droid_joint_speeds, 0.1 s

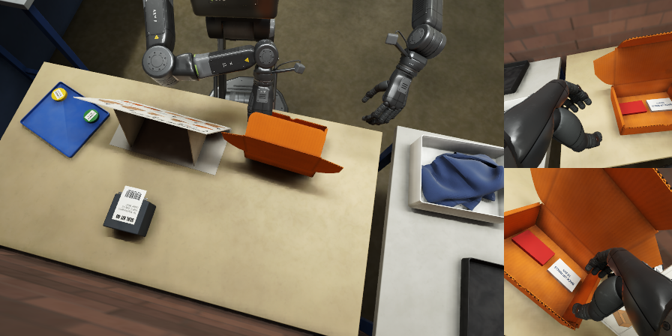R joints 75 -3 -87 99 36 -104 98, 399 127 923, 1 0 -100, 100 -6 1, 63, tips 15 8 124, 21 86 126, 4 86 125, -12 86 122, -28 88 109. L joints 80 100 -81 107 117 -44 4, 396 431 1017, 4 -47 -88, -100 0 -5, 52, tips 15 -13 124, 21 -80 125, 4 -80 125, -13 -81 122, -27 -83 109. Torso joints 304. Base. Camera 873 129 1818, -32 -4 -95, -6 100 -2

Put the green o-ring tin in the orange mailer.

[0.07, 0.79, -0.04, 0.86, 0.11, 0.68, -0.83, 0.34, 0.000, 0.000, 0.000, 0.000, 0.000, 0.000, 0.000, 0.000, 0.000, 0.000, 0.000, 0.000, 0.000, 0.000, 0.000, -0.01, 0.00, -0.03, -0.01, 0.02, 0.02, -0.03, 0.46, 0.000, 0.000, 0.000, 0.000, 0.000, 0.000, 0.000, 0.000, 0.000, 0.000, 0.000, 0.000, 0.000, 0.000, 0.000, 0.008, 0.000, 0.000, 0.00]
